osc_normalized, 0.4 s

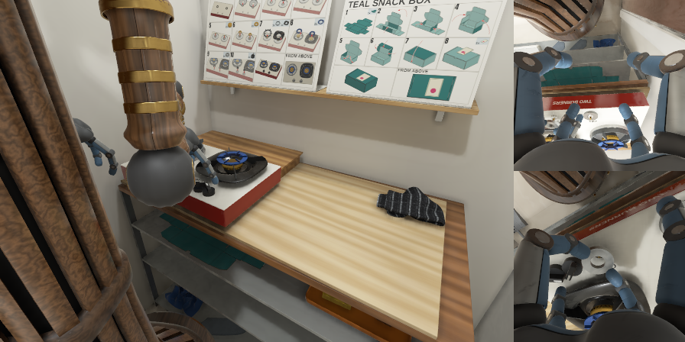R 367 -124 932, 0 0 -100, 99 -15 0, 43, tips 0 -33 163, 116 0 177, 0 30 163, -117 0 177. L 268 139 983, 12 -7 -99, -22 97 -10, 120, tips 0 70 179, 69 0 179, 0 -69 179, -69 0 179. Base. Camera -374 -473 1362, 88 11 -47, 12 -99 -1

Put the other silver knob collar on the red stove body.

[0.012, 0.011, -0.097, 0.000, 0.004, 0.023, 0.71, 0.000, 0.000, 0.000, 0.000, 0.000, 0.000, 0.000, 0.000, 0.000, 0.000, 0.000, 0.000, 0.000, 0.000, 0.000, 0.000, 0.000, 0.000, -0.23, 0.000, 0.000, 0.000, 0.000, 0.000, 0.000, 0.000, 0.000, 0.000, 0.000, 0.000, 0.000, 0.000, 0.000, 0.000]
